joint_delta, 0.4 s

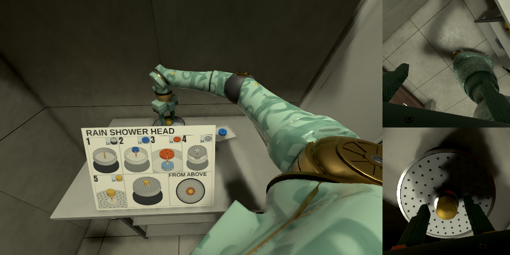R joints 93 40 -88 69 -126 106 165, 590 -302 136, -1 0 -100, 18 -98 0, 52. L joints 15 138 -3 118 162 -89 43, 344 386 351, 0 0 -100, 0 -100 0, 110. Torso joints 323. Base. Head -41 42. Camera 135 -55 545, 56 -49 -67, -66 -75 0

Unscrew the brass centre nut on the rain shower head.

R501499500498500501499463
